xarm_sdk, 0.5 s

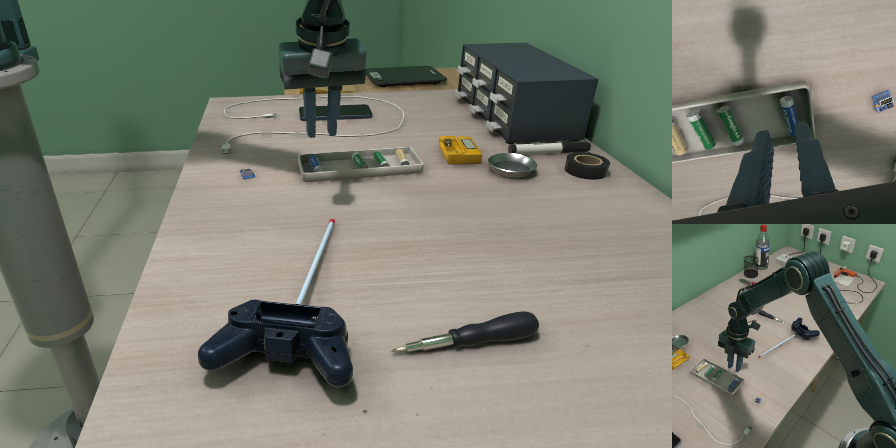R 503 -77 832, -2 17 -98, -99 -13 0, 20. Camera 457 -807 1096, 8 86 -51, 100 -9 -1
arm.set_servo_cartesian([502.8, -76.8, 832.3, -179.9, 10.1, -82.6])
arm.set_gripper_position(155)

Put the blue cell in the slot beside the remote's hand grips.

arm.set_servo_cartesian([497.7, -72.9, 799.5, -179.9, 10.0, -82.1])
